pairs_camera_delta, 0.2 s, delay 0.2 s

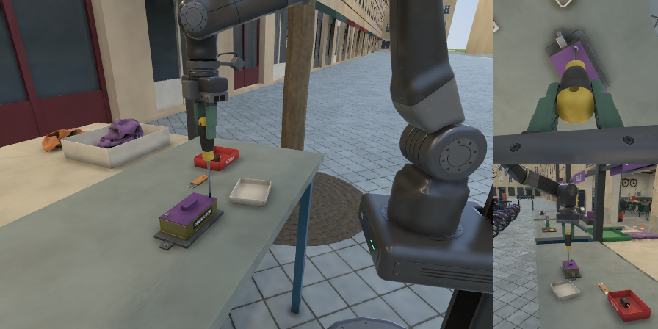R -93 -75 656, -1 93 37, 66 29 -70, 31. Base. Camera 404, 0 -93 -38

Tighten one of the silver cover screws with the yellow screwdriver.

position x=+0 y=+1 z=+2 rotation rx=-0.1 ry=+48.5 rz=+19.9 grip=-31 | base forward=+0 left=+0 turn_left=+0.0
